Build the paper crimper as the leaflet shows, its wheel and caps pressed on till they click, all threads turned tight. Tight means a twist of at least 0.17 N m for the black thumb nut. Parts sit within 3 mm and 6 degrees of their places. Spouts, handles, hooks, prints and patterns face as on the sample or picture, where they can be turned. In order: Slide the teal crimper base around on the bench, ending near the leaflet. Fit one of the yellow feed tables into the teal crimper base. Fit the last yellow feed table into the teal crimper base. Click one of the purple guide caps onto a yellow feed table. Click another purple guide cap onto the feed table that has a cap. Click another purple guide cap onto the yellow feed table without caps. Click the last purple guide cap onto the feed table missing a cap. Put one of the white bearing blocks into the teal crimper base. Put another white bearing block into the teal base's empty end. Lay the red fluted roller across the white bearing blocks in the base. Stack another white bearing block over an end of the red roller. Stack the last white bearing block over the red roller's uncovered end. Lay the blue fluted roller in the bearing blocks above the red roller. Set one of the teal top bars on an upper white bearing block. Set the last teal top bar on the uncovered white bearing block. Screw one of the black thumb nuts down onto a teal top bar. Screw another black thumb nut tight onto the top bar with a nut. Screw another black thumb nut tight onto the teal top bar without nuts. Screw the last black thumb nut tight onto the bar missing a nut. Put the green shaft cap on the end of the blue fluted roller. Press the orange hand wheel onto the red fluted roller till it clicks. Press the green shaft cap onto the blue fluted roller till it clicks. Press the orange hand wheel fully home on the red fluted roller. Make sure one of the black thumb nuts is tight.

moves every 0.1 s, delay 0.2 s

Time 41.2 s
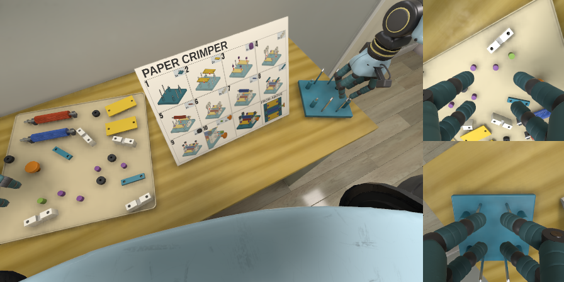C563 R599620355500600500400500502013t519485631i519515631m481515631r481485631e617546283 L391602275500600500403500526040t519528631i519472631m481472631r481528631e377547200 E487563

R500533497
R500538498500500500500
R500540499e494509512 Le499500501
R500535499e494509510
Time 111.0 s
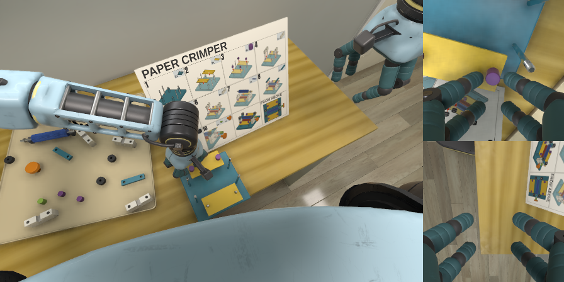C563 R566575320500600500455500589039t519472631i519528631m481528631r481472632e620545273 L481633301495600506424500435019t518518631i519482631m481483631r481517631e413551290 E487563

Lt500496500i500504500m500504500r500496500
Lt500496500i500504500m500504500r500496500
Lt500496500i500504500m500504500
Lt500496500i500504500m500504500r500496500
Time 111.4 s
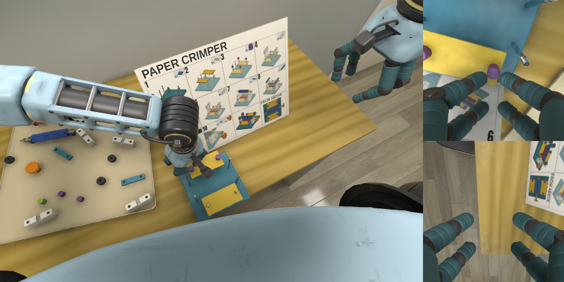C563 R566575320500600500455500589039t519472631i519528631m481528631r481472632e620545273 L481630301495600506424500435010t518513631i519486631m481488631r481512631e413549290 E487563

Lt500496500i500504500m500504500r500496500
Lt500496500i500504500m500504500r500496500
Lt500496500i500504500m500504500r500496500
Lt500499499i500502499m500503499r500498499
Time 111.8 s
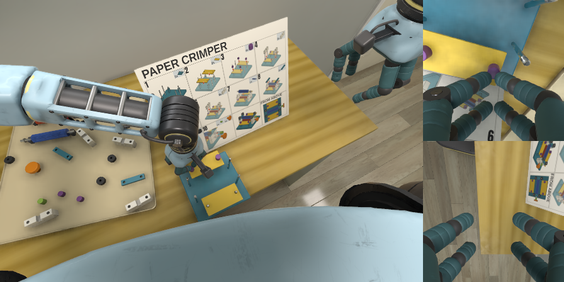C563 R566575320500600500455500589039t519472631i519528631m481528631r481472632e620545273 L481629301495600506424500435002t518509631i519490631m481492631r481509631e413549290 E487563

L499502499t500492496i500513494m500513494r500487494
L499506499t500496499i500506498m500506498r500494498
L499509499t500497499m500505498
L499512499
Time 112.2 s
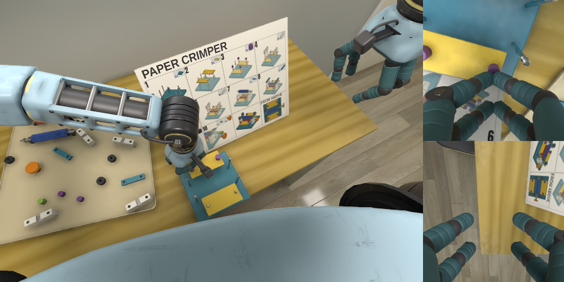C563 R566575320500600500455500589039t519472631i519528631m481528631r481472632e620545273 L481630301495600506424500435000t518505630i519494630m481494631r481506631e413549290 E487563

L499515500t500495497i500510495m500510495r500491495
L499518501t500487494i500521488m500521488r500479488
L499518501t500481490i500530480m500530480r500470480
hold
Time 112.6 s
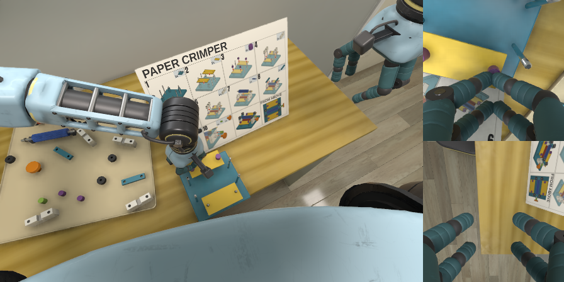C563 R566575321500600500455500589039t519472631i519528631m481528631r481472632e620545274 L481631302495600506424500435000t518504629i519493631m481494631r481506631e413550291 E487563

hold
hold
L499509499
L499503498t500483492i500529482r500472481
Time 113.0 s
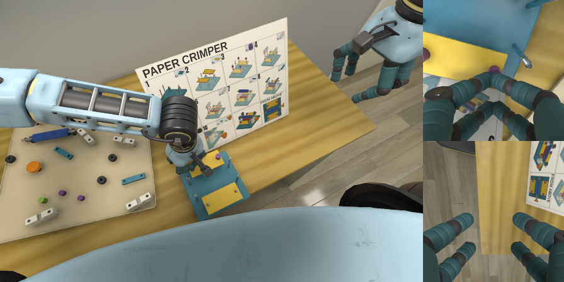C563 R566575321500600500455500589039t519472631i519528631m481528631r481472632e620545274 L482631303496600505424500435000t518503628i519494630m481495631r481505630e413550291 E487563

L499500498t500489495i500521488m500521487r500480487
L498496498502499502500t500501500i500506497m500505496r500496496
L492487497502496501500t500510502i500494500m500492500r500507500
L483479495502491501500t500510503i500493501m500491501r500508501e485485493
